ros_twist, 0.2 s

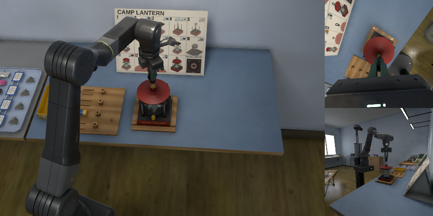R 646 -65 1029, 0 0 -100, -61 -79 0, 8. Camera -192 -496 2067, 55 26 -80, 39 -92 -3

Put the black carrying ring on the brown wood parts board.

twist: {linear: {x: -0.006, y: 0.041, z: -0.003}, angular: {x: 0.00, y: 0.00, z: -0.39}}
gripper: {position: 0.000}
